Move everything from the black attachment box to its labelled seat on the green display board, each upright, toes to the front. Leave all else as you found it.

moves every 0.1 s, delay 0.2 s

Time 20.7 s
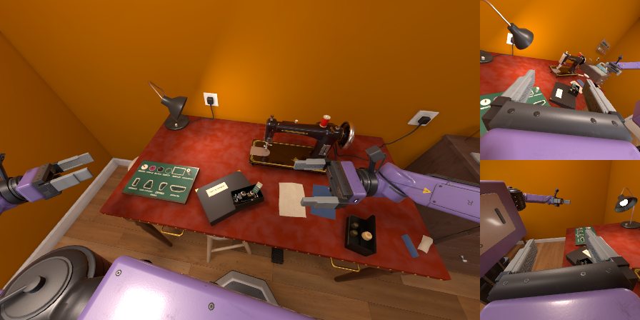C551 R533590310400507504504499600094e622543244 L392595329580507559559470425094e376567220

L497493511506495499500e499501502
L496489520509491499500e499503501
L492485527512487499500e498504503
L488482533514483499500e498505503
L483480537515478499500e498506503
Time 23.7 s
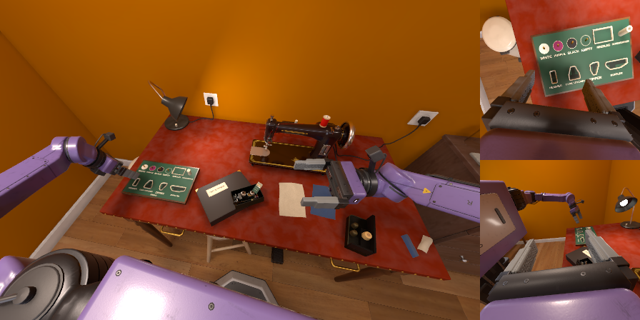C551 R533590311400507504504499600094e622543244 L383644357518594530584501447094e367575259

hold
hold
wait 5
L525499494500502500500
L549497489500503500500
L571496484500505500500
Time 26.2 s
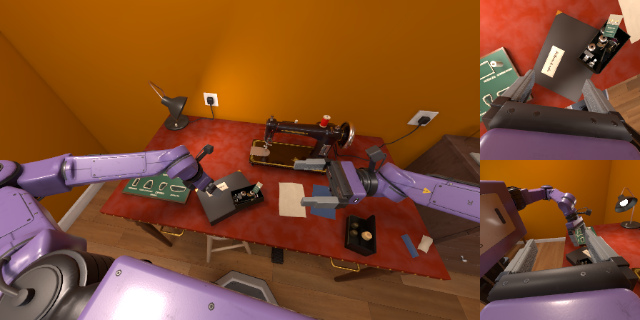C551 R533590311400507504504499600094e622544244 L476639336524594524570500428094e383573302

L550506488
L530510493
L512510497
L503508499
hold
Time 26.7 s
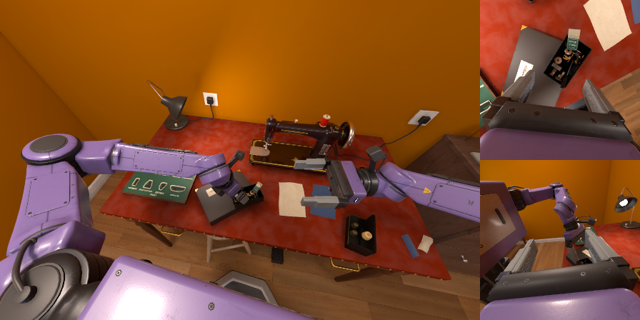C551 R533589311400507504504499600094e622543244 L495640332525594522566500425094e398573316

hold
hold
hold
L500500500
hold
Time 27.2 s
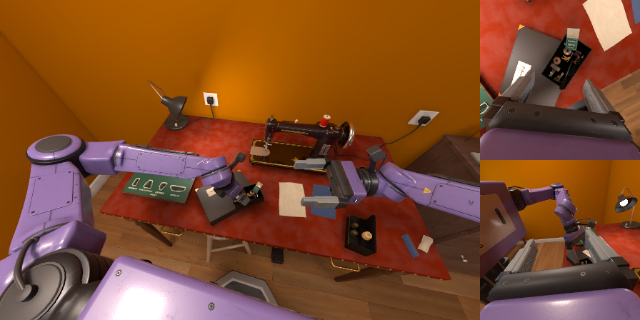C551 R533589311400507504504499600094e622543244 L495641332526594523566500425094e399574316

hold
L513501512498500491460
L526502523496500481460
L537503534494499472461
L540503538494499469500
L539504537494499470500
L536506532496499474500
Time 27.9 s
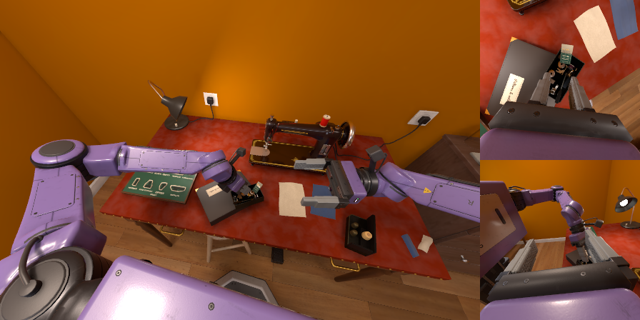C551 R533589311400507504504499600094e622543244 L504642340546587518564481426038e398579315

L528507523497499482500
L520508514
L511506506
L506504503
hold
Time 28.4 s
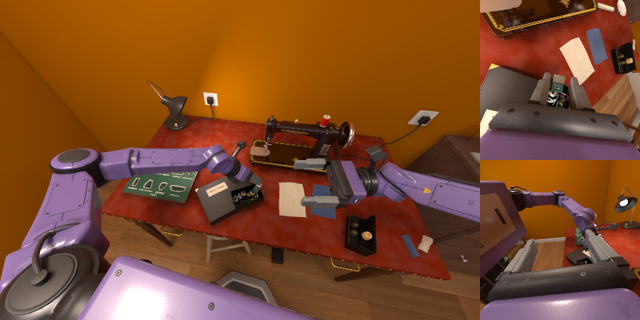C551 R533589311400507504504499600094e622543244 L515645348564575515558464427038e401585316

hold
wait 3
L501501500
L502502500501499500500
L504504501
L505505501
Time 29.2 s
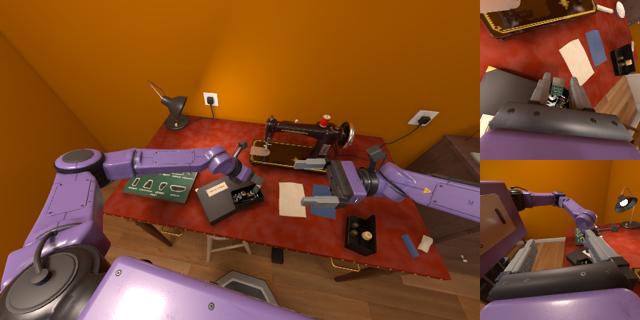C551 R533589311400507504504499600094e622543244 L516646348565575515558464427038e402586316

L506506501
L506506501
L505506501
L505506501
L505506501
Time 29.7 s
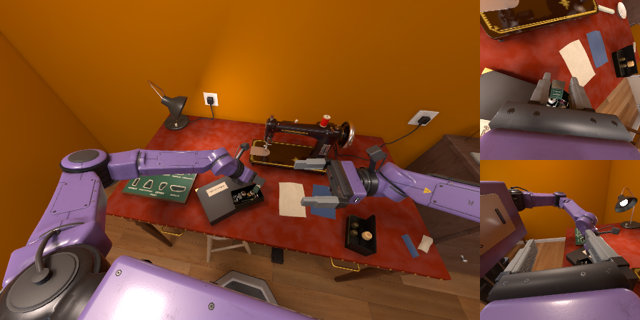C551 R533589311400507504504499600094e622543244 L518648349565574516559464427038e404587317

L505506501
L505506501
L505506501
L504505501
hold
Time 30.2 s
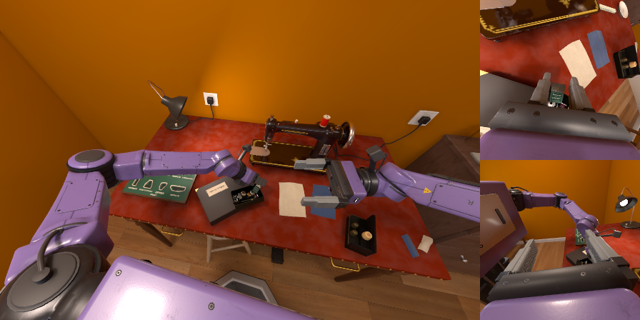C551 R533589311400507504504499600094e622543244 L520650349565575516559464427038e406588318

hold
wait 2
L500499500500500500497
hold
hold
L500500500500500500497
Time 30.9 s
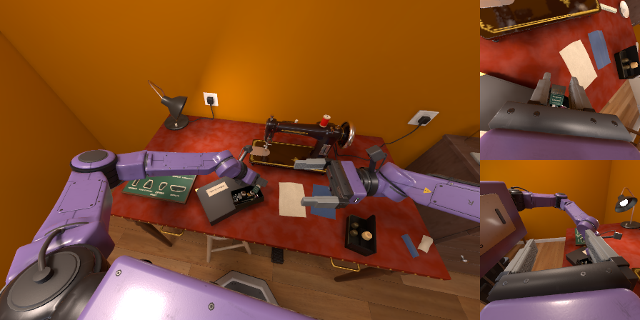C551 R533589311400507504504499600094e622543244 L520651350565575516559464428035e407589318

hold
L500500500500500500497
hold
L500500500500500500497
hold
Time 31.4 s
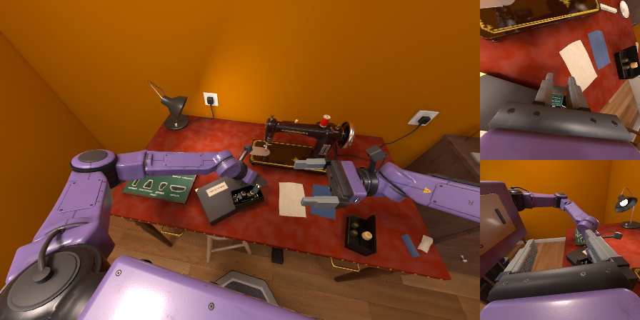C551 R533589311400507504504499600094e622543244 L520651350565575516559464428029e407589319

hold
hold
hold
L500497500
L500494500
L499490501
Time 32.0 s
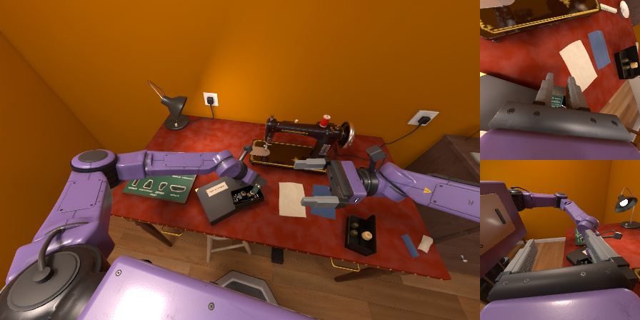C551 R533589311400507504504499600094e622543244 L520651350565575516559464428028e407589318

L499487501
L499486502
L499486502
L499489502
L499493501
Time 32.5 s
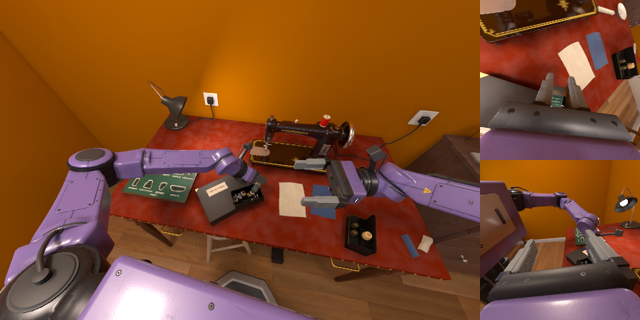C551 R533589311400507504504499600094e622543244 L520647350565575516559464428028e406587319

hold
L500498500
hold
hold
hold
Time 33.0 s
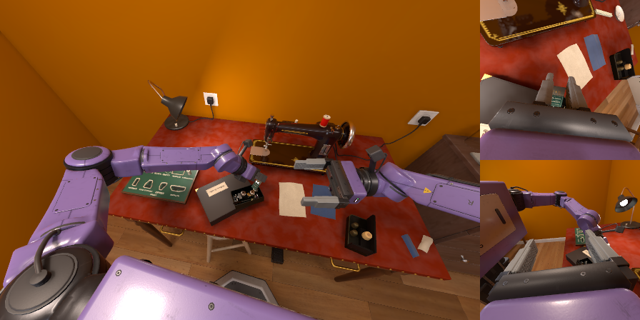C551 R533589311400507504504499600094e622543244 L520645350565575516559464428028e406586319

L481500506498488502500e489501493
L463501512495477504500
L446501517493467505500
L439501519492463505500
L437501519492462505500
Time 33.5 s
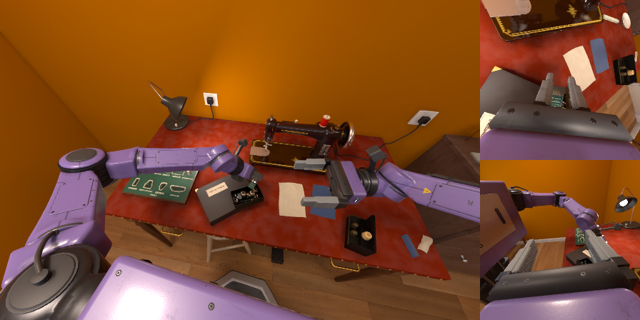C551 R533590311400507504504499600094e622544244 L509645354557578526575464444028e401586316

L437501519492461506500
L436501519492461506500
L436502518491461506500
L435502517491461506500
L435502516491461506500
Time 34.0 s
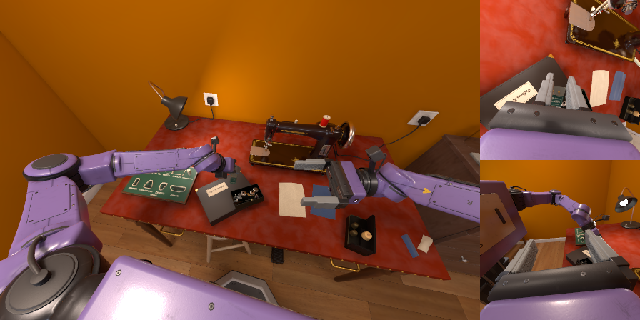C551 R533590311400507504504499600094e622544244 L485646361534585540594466493028e391582309

L435501516491461506500e487495488
L435501515491461507500e491497491
L435501515491461507500
L435501514491461507500
L435500514492461506500
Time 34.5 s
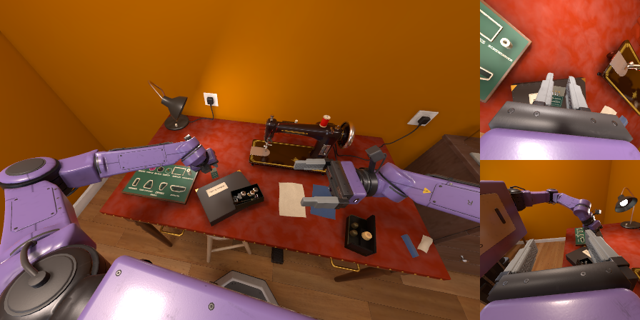C551 R533590311400507504504499600094e622544244 L463646366509591541588474539028e386580304

L436500513491461506500
L436500512491461506500
L436500512491461507500
L437501511491461507500
L438502511491462506500
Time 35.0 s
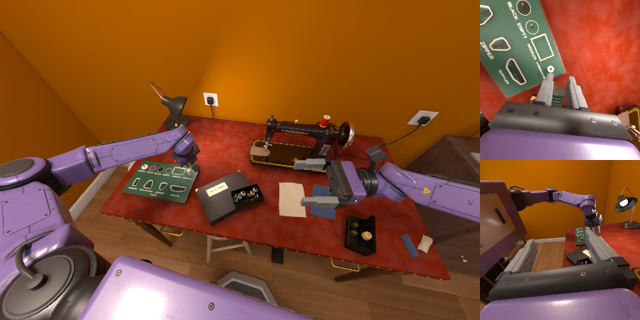C551 R533590311400507504504499600094e622544244 L438646371483595528559487580028e384578303

L444513509492465506500
L453524508494470505500
L468536505496480504500
L482541503498489502500
L493538501499495501500
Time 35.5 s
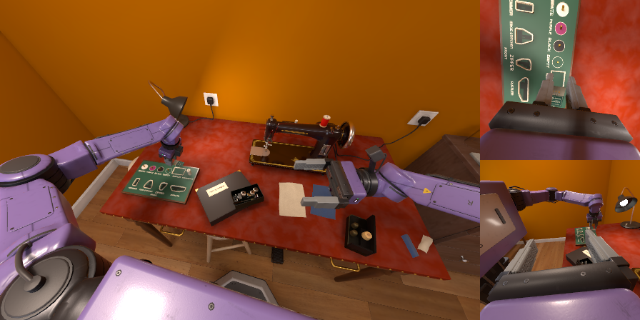C551 R533590311400507504504499600094e622544244 L417654375468595506517499598028e387579305

L498531500
L500520500
L500512500
L500506500
hold
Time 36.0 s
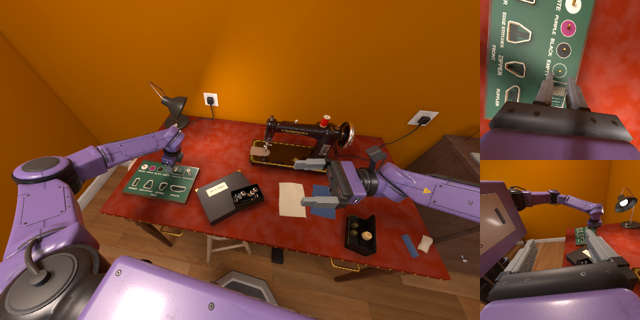C551 R533590311400507504504499600094e622544244 L416663375467594505515500599028e389583307

hold
L500500500
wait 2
L500500500
L500501500501499501500
L500503500
L500504500e501505500
hold
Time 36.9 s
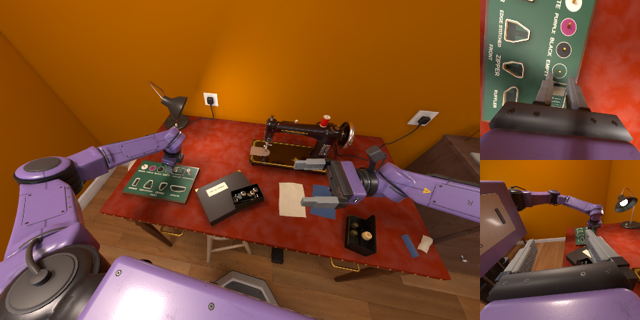C551 R533590311400507504504499600094e622544244 L416664375467594505514499599028e390583308

hold
hold
hold
hold
L500500500500500500507
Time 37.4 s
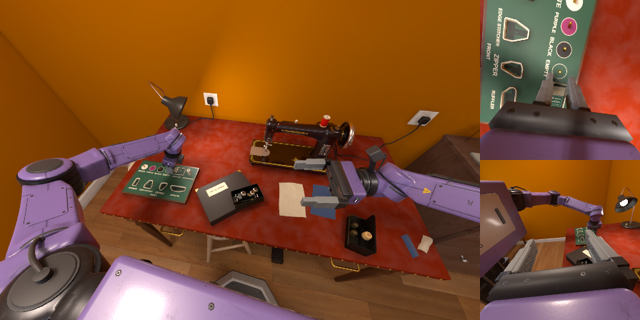C551 R533590311400507504504499600094e622544244 L416665375466594506514499599028e390584307

hold
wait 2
L500494499
L500483499
L500472500
L501465500
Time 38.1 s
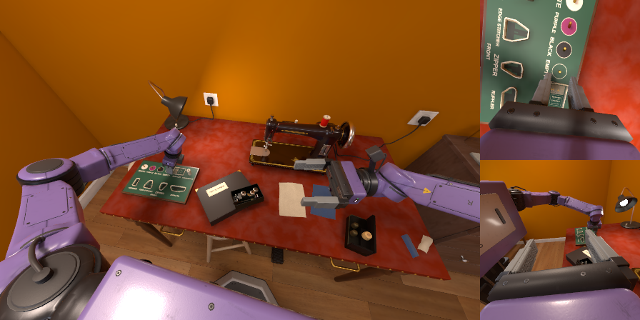C551 R533590311400507504504499600094e622544244 L416664375466594506514499599035e389584307

L505461497501504499500
L513459493503511498500
L523464488505520497500
L533473483508528495500
L540484480509533494500
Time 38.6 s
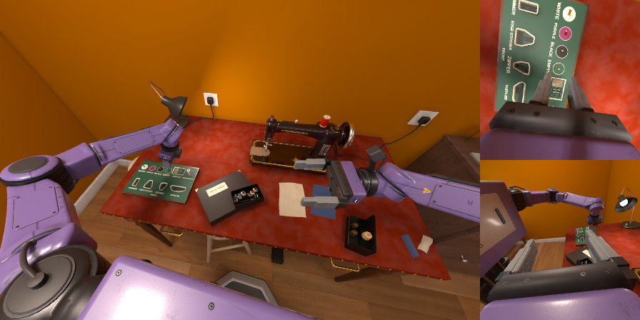C551 R533590311400507504504499600094e622544244 L418651374468594509520497598035e385578304

L544492478510536494500
L546496477510537493500
L546498476510538493500
L547499475510538493500
L547499474510538493500
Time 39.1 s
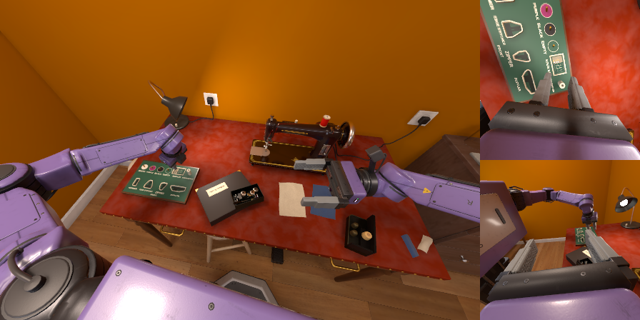C551 R533590311400507504504499600094e622544244 L435645366487593534563481576035e379577295

L548499474511538493500
L548499473511539493500
L548499473511539493500
L547499472510539493500
L548499471510538492500
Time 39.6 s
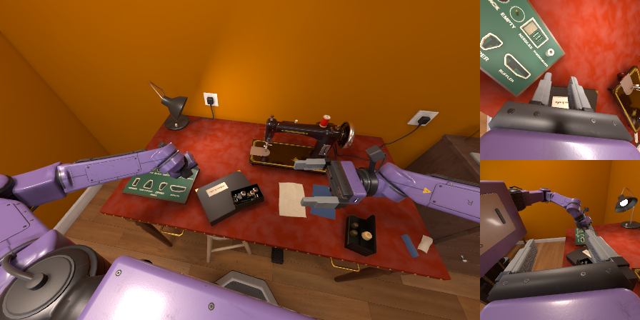C551 R533590311400507504504499600094e622544244 L453645356516587546589467532035e375576289

L547498471510538492500
L548498470511538492500
L547498470511538493500
L547498469511539493500
L546499469510539493500
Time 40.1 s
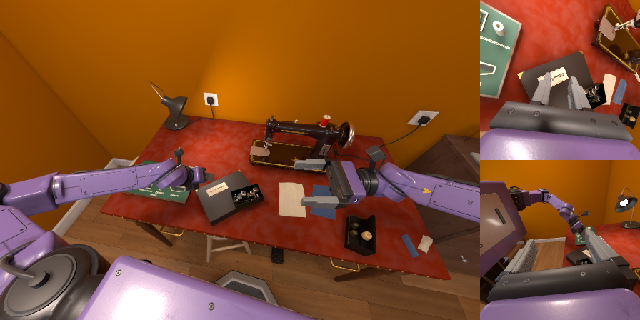C551 R533590311400507504504499600094e622544244 L470644346544579543590458486035e374577287

L546499469510538493500e509508514
L546501469510538493500e511511518
L542504474509532493500e514512521
L534508483506523495500
L523509492
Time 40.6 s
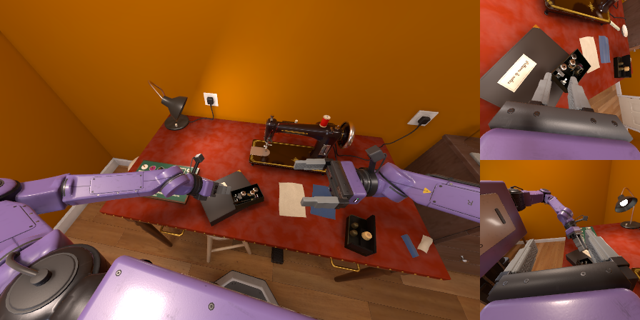C551 R533590311400507504504499600094e622544244 L488644334568570524566457439035e377580292

L514508497
L507506499
hold
hold
L500500500501500500500
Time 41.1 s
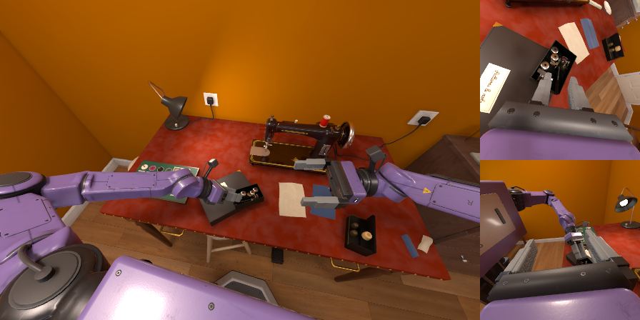C551 R533590311400507504504499600094e622544244 L495647331573566516555457428035e380582297

hold
hold
hold
hold
L501501501500500500475
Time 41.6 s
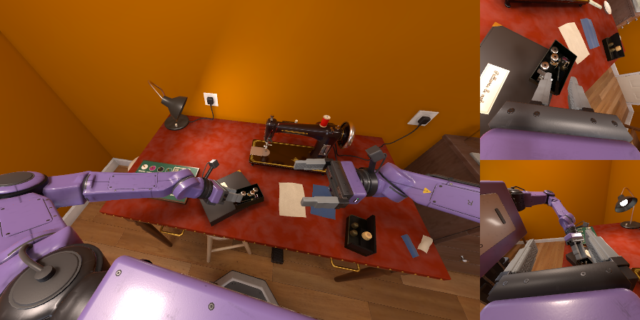C551 R533590311400507504504499600094e622544244 L496647331573566517555458428035e380582297

L502503501500500499500
L503504501
L504505501500501499500
L504505502
L505506502
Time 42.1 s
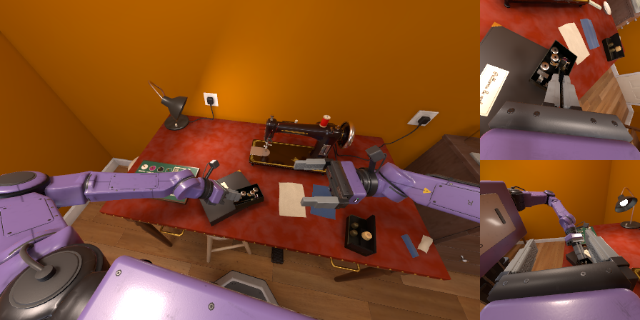C551 R533590311400507504504499600094e622544244 L496648331574566517554458427009e381583297

L505506502
L505506501
L505505500
L505505500
L505506501
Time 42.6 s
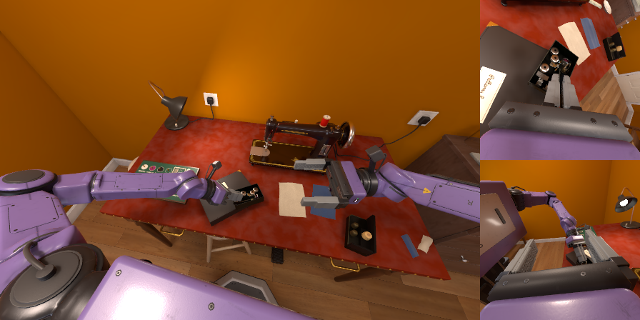C551 R533590311400507504504499600094e622544244 L498650331574565516554457427009e383584300

L505506501
L505506501
L505505501
L504505501
L504505501
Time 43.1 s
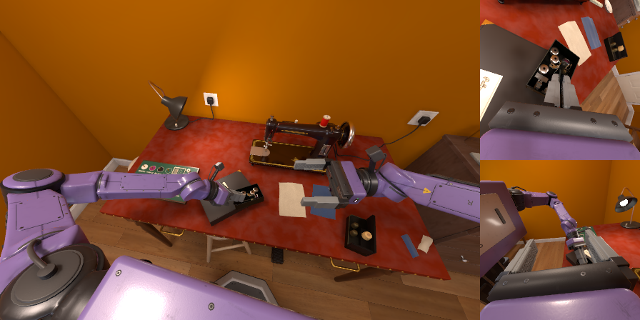C551 R533590311400507504504499600094e622544244 L500652332574565516554457427009e384586301

L505506501
L505506501
L505506501
L505506501
hold
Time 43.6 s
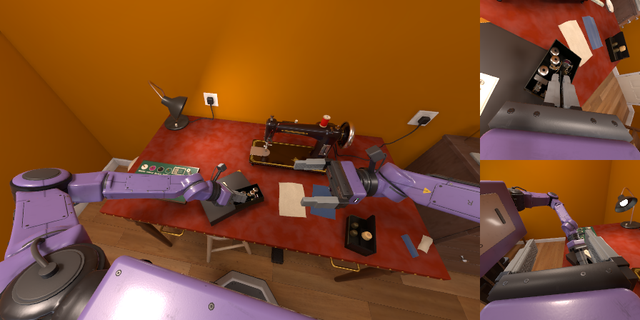C551 R533590311400507504504499600094e622544244 L502655332574566516554457427009e386587303

L503503500
hold
hold
hold
L500500500500500500491
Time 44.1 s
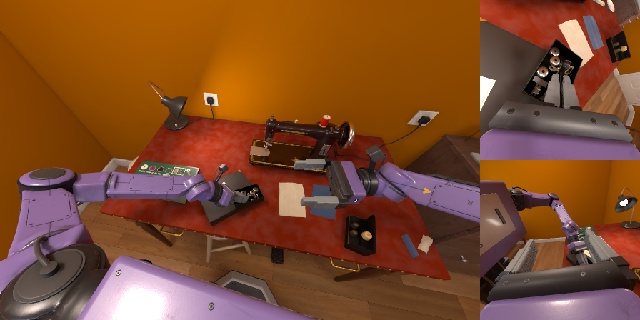C551 R533590311400507504504499600094e622544244 L503656332574566516554457427009e387588304

hold
hold
hold
L499500500
L499497500
L498492501
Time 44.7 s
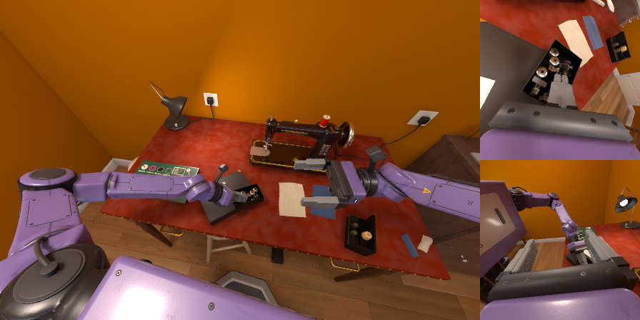C551 R533590311400507504504499600094e622544244 L503656332574566516554457427001e387588304

L498484502
L498477503
L499477503
L500481502
L499488502
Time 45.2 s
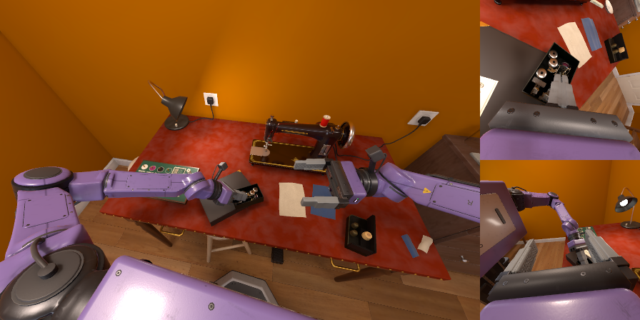C551 R533590311400507504504499600094e622544244 L503651333574566516554457427001e386585303

L500493501
L500496500
hold
L500499500
hold
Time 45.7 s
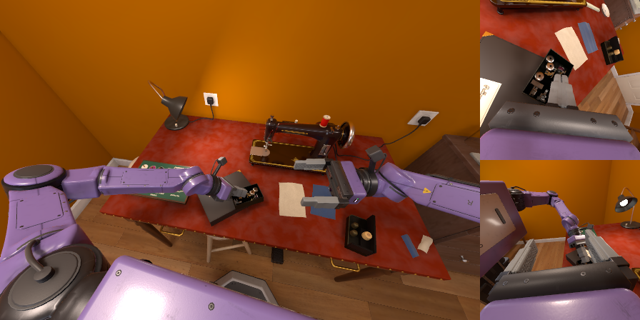C551 R533590311400507504504499600094e622544244 L502647334574566516554458427001e385584303

hold
hold
L482501512493495507500
L464503524486490514500
L448503534481486520500
L441503537478485523500e496487498
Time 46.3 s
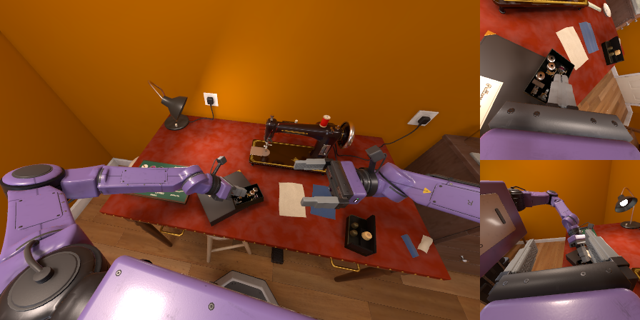C551 R533590311400507504504499600094e622544244 L499647336570570515559457431001e385582302

L439501537477485523500
L438501536476485524500
L439500536476484524500
L439500536476484524500
L439499536476484524500
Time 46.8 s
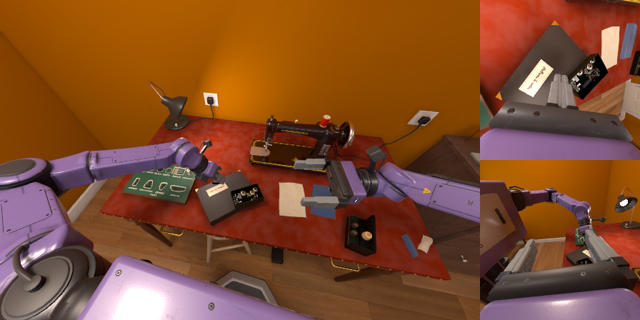C551 R533589311400507504504499600094e622544244 L476648350543590503582462458001e385577303

L438499536476484524500
L438498536476484525500
L439498535476484525500
L442499533477485524500
L448502530480486521500
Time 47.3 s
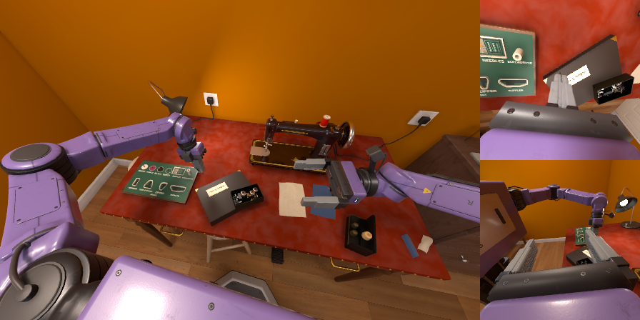C551 R533589311400507504504499600094e622544244 L450648365513596476598484489001e394573312

L463506522486490516500
L478509513
L490509506
L496507502499499502500
hold
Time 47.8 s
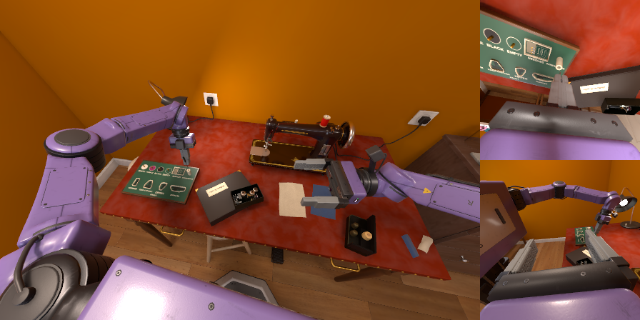C551 R533589311400507504504499600094e622543244 L438650372501592462600499501001e406573320

hold
hold
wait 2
L500501499
L500503500
L500506500500500501500
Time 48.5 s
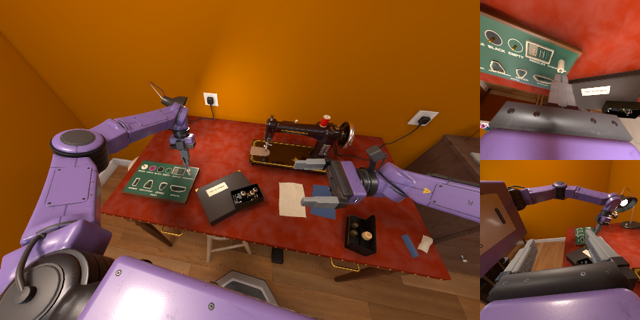C551 R533589311400507504504499600094e622544244 L438651372501592462600500502001e406574320

L500507500
L501508500
L500508500
L500508500
L500508500
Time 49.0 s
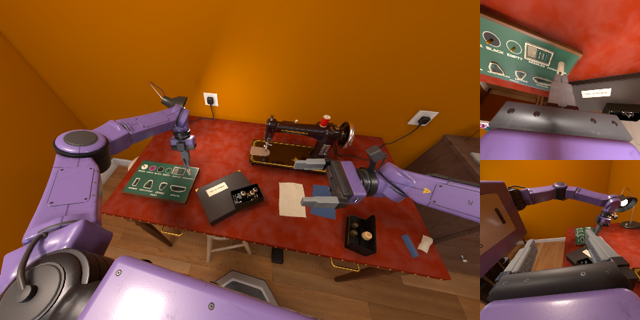C551 R533589311400507504504499600094e622544244 L438654372500592462600501502001e407575321

L500508500
L500508500
L500508500
L500507500
L500507500
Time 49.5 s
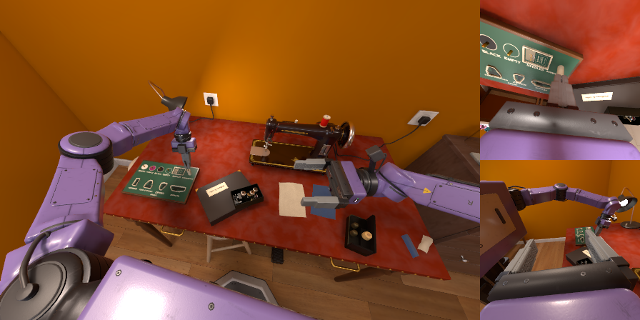C551 R533589311400507504504499600094e622543244 L438657372500592462600501502001e408576321

L500507500
L500507500
L500506500
L500504500
hold
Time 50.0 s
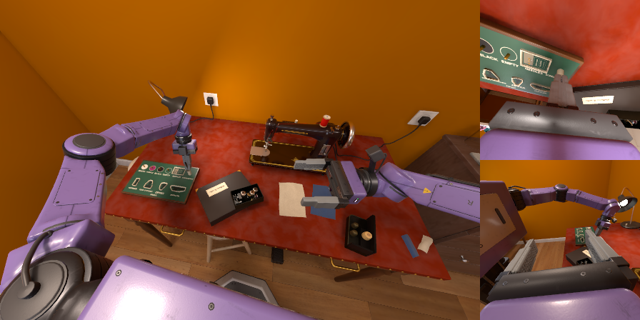C551 R533589311400507504504499600094e622543244 L438660372500592462600501502001e409578321

hold
hold
L500502500500500500528
hold
hold
hold
